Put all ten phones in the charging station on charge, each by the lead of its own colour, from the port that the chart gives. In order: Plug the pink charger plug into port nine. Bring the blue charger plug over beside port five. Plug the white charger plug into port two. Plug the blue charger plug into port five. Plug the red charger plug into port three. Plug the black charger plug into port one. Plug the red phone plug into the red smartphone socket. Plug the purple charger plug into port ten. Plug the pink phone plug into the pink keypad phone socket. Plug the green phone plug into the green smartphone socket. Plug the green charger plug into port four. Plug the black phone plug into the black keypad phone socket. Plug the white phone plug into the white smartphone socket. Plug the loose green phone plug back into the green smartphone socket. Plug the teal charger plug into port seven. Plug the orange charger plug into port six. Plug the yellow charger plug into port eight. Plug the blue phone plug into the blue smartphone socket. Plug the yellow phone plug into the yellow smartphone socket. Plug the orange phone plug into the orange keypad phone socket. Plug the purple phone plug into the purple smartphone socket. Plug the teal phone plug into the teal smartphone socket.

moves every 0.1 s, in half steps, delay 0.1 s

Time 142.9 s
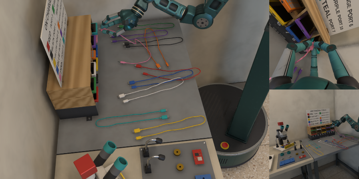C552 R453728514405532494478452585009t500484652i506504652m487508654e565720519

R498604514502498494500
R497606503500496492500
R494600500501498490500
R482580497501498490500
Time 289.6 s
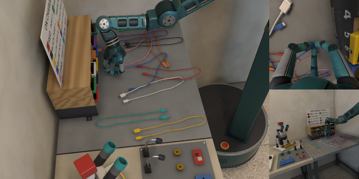C552 R460757476482598497432490573012t500489651i509505653m482510656e523702501

R478474496494504538500t500501498i495497498m505497497
R486472498492504543500
R496464499494504544500
R508454500494502544500t500494504i501500499
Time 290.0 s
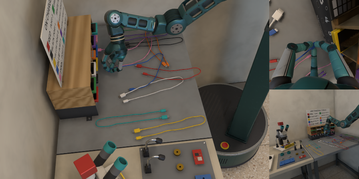C552 R457750476453588493440474575012t500487650i508505653m483510655e533716503

R515448500493502540500t500493505i502501499m504498498
R512452501494502527500t500493504i503502499
R504462501496502515500t500497502i502501500
R500480500t500501499i500500501
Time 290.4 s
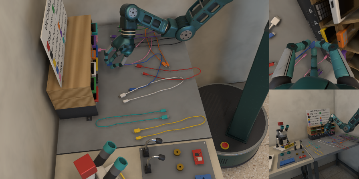C552 R459741476439578490446467577016t500479655i511506652m486508653e541723504

Rt500504498
Ri498499500
Rt500503499
Rt500502499
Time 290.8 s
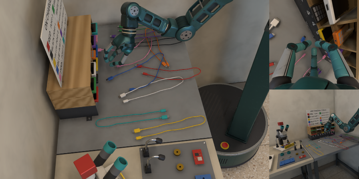C552 R459740476438578490446467577013t500483653i509505653m486508653e541723504

R500502500t500501499
Re504496501
Re508490500
Re510482501
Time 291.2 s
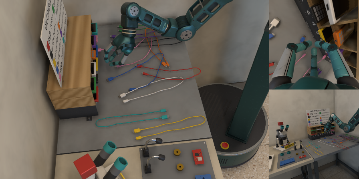C552 R459740476438578490446467577012t500484652i509505653m486508653e541722504

Re512478501
Re514474502
Re514472502
Re514470502
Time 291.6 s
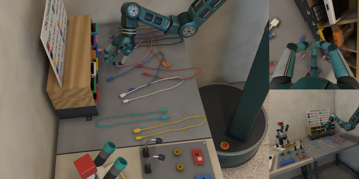C552 R459740476438578490446467577012t500484652i509505653m486508653e544717504

Re514470502
R500500500e512472501
Re510474501
Re508478500
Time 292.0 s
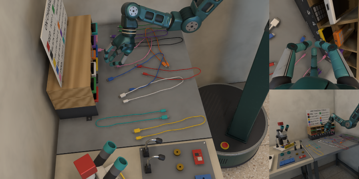C552 R459740476438578490446467577012t500484652i509505653m486508653e546711505

hold
R500498500e504492501
hold
hold
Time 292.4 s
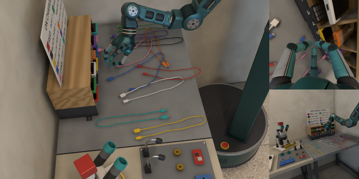C552 R458740476438578490446467577012t500484652i509505653m486508653e547708505

hold
hold
R494476500501500502500
R486450498499502504500
R479428494497504503500
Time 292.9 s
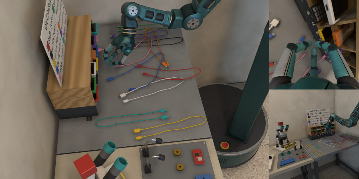C552 R458737476437577490446466577012t500484652i509505653m486508653e545707505

R475418493498506501500
R469412491499508498500
R465418492498510491500
R458438492499508483500
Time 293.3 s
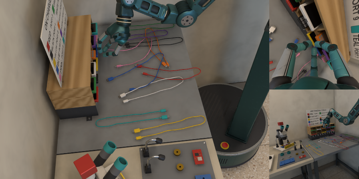C552 R452720474437578492450468580012t500484652i509505653m486508653e535699502

R456464494503504476500
R462488495504502478500
R470504496502502486500
R484508498
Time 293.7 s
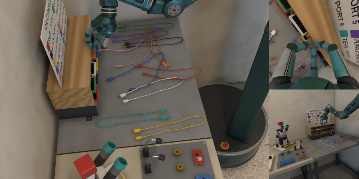C552 R444714473449586496448474582012t500484652i509505653m486508653e524684500

hold
hold
hold
hold
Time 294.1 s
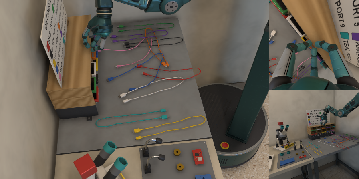C552 R443715473450587496449475582012t500484652i509505653m486508653e523683500

hold
R500498500e496504499
Re492510500
Re490516499
Re490518499
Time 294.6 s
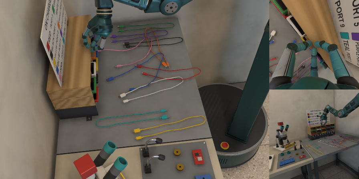C552 R443715473450587496449475582012t500484652i509505653m486508653e522685500

Re488518499
Re488518499
Re488518499
Re488518499
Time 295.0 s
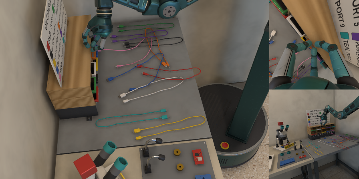C552 R442715473450587495449475582012t500484652i509505653m486508653e520690500

R500500500e488518499
R500500500e490514499
Re492510500
R500500500e494506498
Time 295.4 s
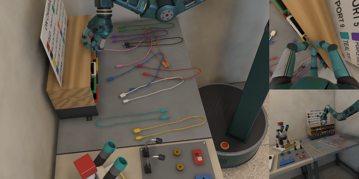C552 R442715473450587496449475582012t500484652i509505653m486508653e519693500

Re496504499
hold
hold
hold
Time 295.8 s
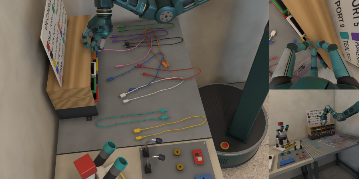C552 R442715473450587496449475582012t500484652i509505653m486508653e518694500

hold
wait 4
R516500502498498516500t500502500i503502500m502499500
R532500503495498532500
R554502507494500538500t500501500
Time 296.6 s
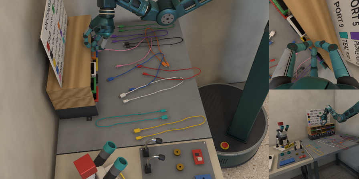C552 R446715473438578493452469582011t500486652i511507653m487507653e523702500

R568508511494500538500
R578530520496500530500
R576554526497500518500
R564574524501502504500
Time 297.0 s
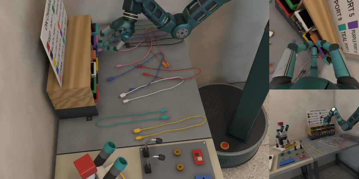C552 R460720477425566491458464583012t500486652i512507653m488507653e541723504

R548588520502502494500
R529594514504500485500
R514594508504500478500
R505582504504500480500
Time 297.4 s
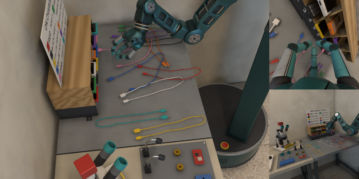C552 R468741480433574493455466583012t500486652i512507653m488507653e551731506

R502566501502500486500
R502538501502500492500
hold
R500500500
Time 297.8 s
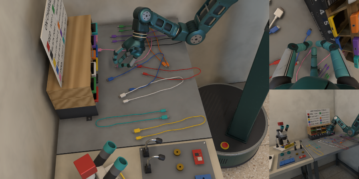C552 R468748480436577494453467582012t500486652i512507653m488507653e553732506

hold
hold
hold
hold
R500498500
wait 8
Rt500501500
hold
hold
hold
hold
R500502500e504492501
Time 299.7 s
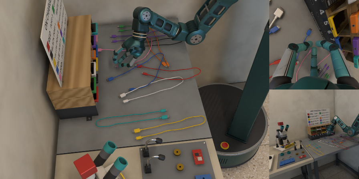C552 R468748480436577494453467582011t500487652i512507653m488507653e553732506

Re508486502
R500500500e510482501
Re508484502
R500498500
